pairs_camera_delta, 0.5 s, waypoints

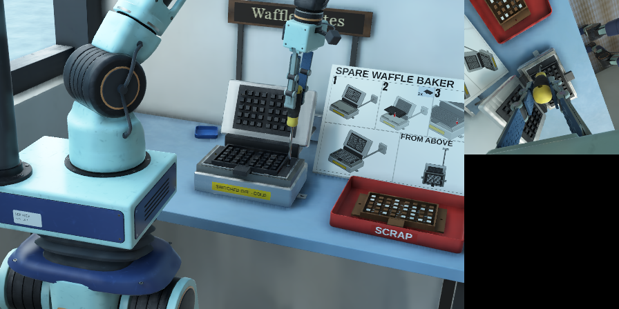R 149 -135 1524, -11 90 42, -56 29 -78, 31. Base. Camera 713, 4 -92 -39

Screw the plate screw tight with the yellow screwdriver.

position x=-2 y=+1 z=+0 rotation rx=-2.7 ry=+50.8 rz=+20.8 grip=-10 | base forward=+0 left=+0 turn_left=+0.0
